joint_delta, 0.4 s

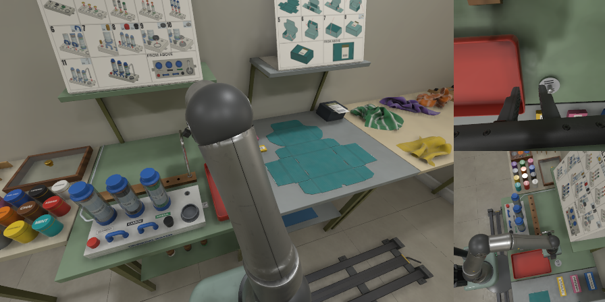R joints -27 27 -25 98 -3 58 -87, 550 12 80, -1 -24 -97, 100 3 -2, 28. Torso joints 446. Base. Camera 12 128 602, 70 -20 -69, -28 -96 0

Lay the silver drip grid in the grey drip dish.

R527563488415485519497500
